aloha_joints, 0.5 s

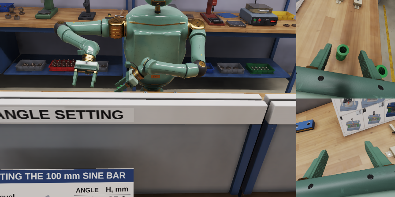R joints 87 91 -87 137 54 -71 -89, 481 -397 170, 79 -14 -60, -16 -99 2, 80. L joints 72 -1 -75 86 -123 60 -29, 423 -232 116, -2 -79 -61, -100 2 0, 60. Torso joints 308. Base. Camera 1631 -187 806, -84 8 -53, 7 100 4
[1.255, -0.015, -1.304, 1.507, -2.152, 1.042, -0.509, 0.54, 1.525, 1.580, -1.514, 2.386, 0.935, -1.239, -1.546, 0.73, 0.308, 0.000, 0.000, 0.000]

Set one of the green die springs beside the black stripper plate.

[1.240, -0.096, -1.339, 1.389, -2.156, 1.012, -0.548, 0.54, 1.517, 1.611, -1.520, 2.371, 0.903, -1.134, -1.612, 0.73, 0.308, 0.000, 0.000, 0.000]
